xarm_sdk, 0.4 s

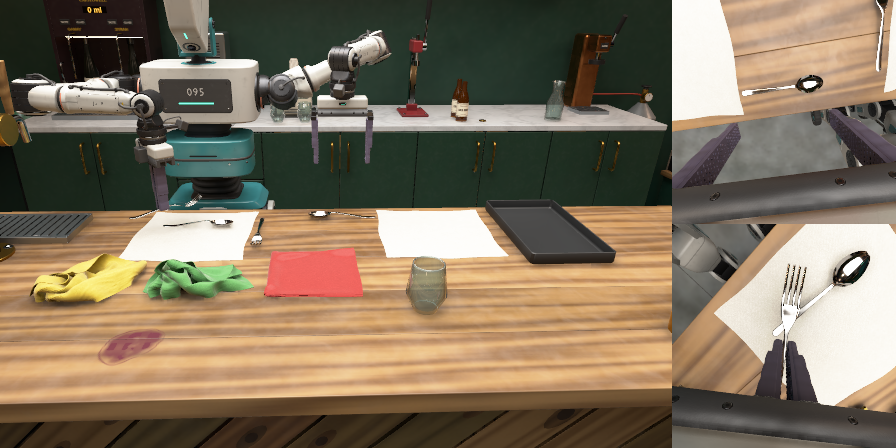R 392 -56 989, -1 0 -100, 79 61 0, 7. L 294 413 1083, 0 0 -100, 0 -100 0, 128. Base. Camera 1599 353 1463, -91 3 -40, 3 100 1
right.set_servo_cartesian([391.6, -56.1, 989.0, -179.8, -0.2, 127.9])
right.set_gripper_position(46)
left.set_servo_cartesian([294.3, 413.0, 1082.7, -179.9, 0.0, 0.0])
left.set_gripper_position(850)
base.move(0.0, 0.0, 0.0)

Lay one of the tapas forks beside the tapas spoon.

right.set_servo_cartesian([386.7, -22.0, 989.4, -179.8, -0.4, 111.8])
right.set_gripper_position(0)
left.set_servo_cartesian([294.2, 413.0, 1082.7, -179.9, 0.0, 0.0])
base.move(-0.1, 0.0, 0.0)
